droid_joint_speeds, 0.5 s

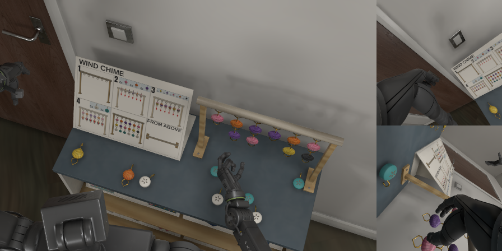R joints -22 62 -14 117 -95 -24 70, 484 -319 914, 94 -32 -12, 34 91 23, 43, tips 13 12 105, 20 67 106, 5 67 105, -9 34 55, -18 33 49. L joints -10 124 33 107 108 -66 36, 478 308 1237, 0 0 -100, -100 0 0, 81, tips 13 10 103, 18 -89 104, 3 -90 105, -11 -90 102, -24 -88 86. Torso joints 722. Base. Camera -169 -264 2455, 44 7 -90, 15 -99 0

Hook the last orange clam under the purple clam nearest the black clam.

[0.86, 0.04, -0.93, 0.39, 2.01, -0.62, -1.37, 0.46, 0.000, 0.000, 0.000, 0.000, 0.000, 0.000, 0.000, 0.000, 0.000, 0.000, 0.000, 0.000, 0.000, 0.000, 0.000, 0.00, 0.00, 0.00, 0.00, 0.00, 0.00, 0.00, 0.00, 0.000, 0.000, 0.000, 0.000, 0.000, 0.000, 0.000, 0.000, 0.000, 0.000, 0.000, 0.000, 0.000, 0.000, 0.000, 0.001, 0.000, 0.000, 0.000]
